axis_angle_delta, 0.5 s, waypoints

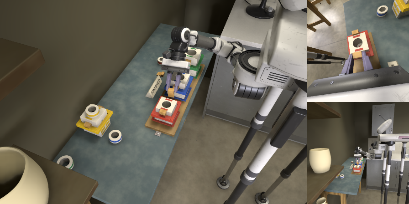R 524 39 131, -10 64 -76, 99 1 -12, 25. Base. Camera 312 718 830, 27 -61 -74, -92 -40 0

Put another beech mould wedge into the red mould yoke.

position: 0.3 0.6 -1.4; gripper: 0.0
base: 0.0 0.0 0.0
